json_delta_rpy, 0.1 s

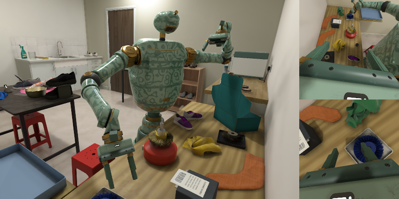R 622 -508 109, 64 0 -77, 0 -100 1, 67. L 313 201 505, 30 -74 -60, -94 -32 -8, 110. Base. Camera 1029 -669 527, -81 49 -32, 51 86 3

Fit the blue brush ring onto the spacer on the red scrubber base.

{"right": {"position": {"x": -0.1, "y": -17.0, "z": -1.7}, "rotation": {"roll": 0.1, "pitch": 0.0, "yaw": -1.5}}}
